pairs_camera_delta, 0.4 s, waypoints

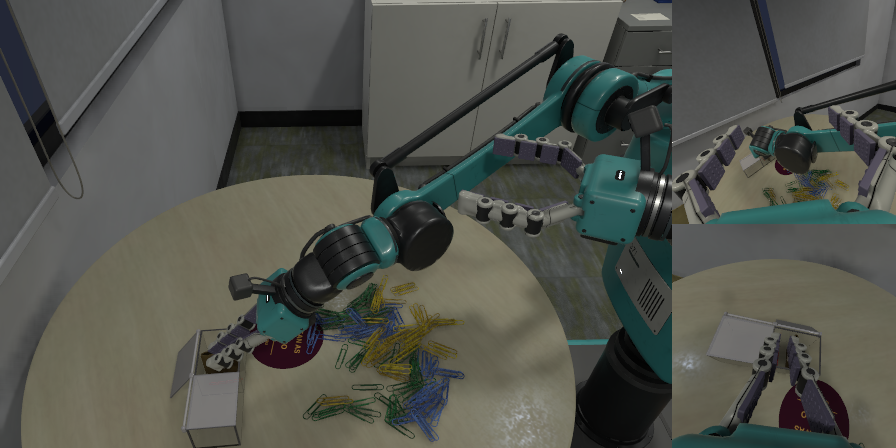R -167 187 742, -71 57 41, -8 -65 76, 13. L 158 -60 565, -87 -25 43, 49 -56 67, 116. Camera 703, -1 -76 -65

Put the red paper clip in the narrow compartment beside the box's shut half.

R: position x=+7 y=-6 z=-4 rotation rx=+0.0 ry=+0.1 rz=-0.1 | L: position x=+0 y=+0 z=+0 rotation rx=+0.0 ry=+0.0 rz=+0.0
